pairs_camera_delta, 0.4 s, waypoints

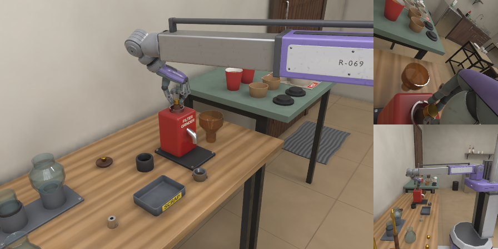R -35 -87 1062, 2 89 45, 98 -10 14, 17, tips 15 30 123, 24 64 123, 6 62 123, -9 31 78, -18 32 70. Base. Camera 620, -3 -89 -46

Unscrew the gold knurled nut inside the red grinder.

position x=+0 y=+0 z=+1 rotation rx=-0.6 ry=-23.8 rz=-11.9 grip=-17 thumb thumb_x=+2 thumb_y=+11 thumb_z=-5 index index_x=-1 index_y=-5 index_z=-1 middle middle_x=+0 middle_y=-5 middle_z=-2 ring ring_x=+0 ring_y=-2 ring_z=-7 little little_x=+3 little_y=-1 little_z=-7 | base forward=+0 left=+0 turn_left=+0.0
